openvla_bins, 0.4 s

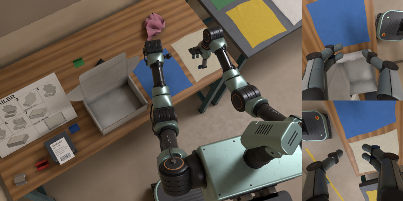R 237 -198 1670, -16 40 90, -28 -90 34, 43, tips 0 -31 145, 12 29 147, -12 29 147. L 21 -145 1635, 4 34 94, 28 90 -34, 43, tips 0 31 146, 12 -29 146, -12 -29 146. Base. Camera 2476, 6 -37 -93

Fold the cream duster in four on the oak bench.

128 128 128 128 128 128 88 128 128 128 128 128 128 128 128 128 128 128 128 128 128 128 87 128 128 128 128 128 128 128 128 128 153 55 141
